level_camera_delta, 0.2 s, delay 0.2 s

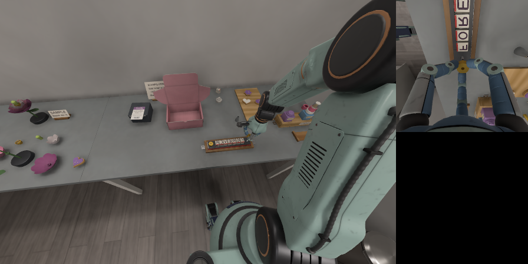R 279 609 367, 0 100 1, 40 -1 92, 18, tips 0 -16 146, 16 9 146, -15 9 146. Base. Head -6 57. Camera 700, 0 84 54, 100 0 0

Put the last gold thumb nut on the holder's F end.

R503504496498500499486t500510495i487493493m514492493 B500500500
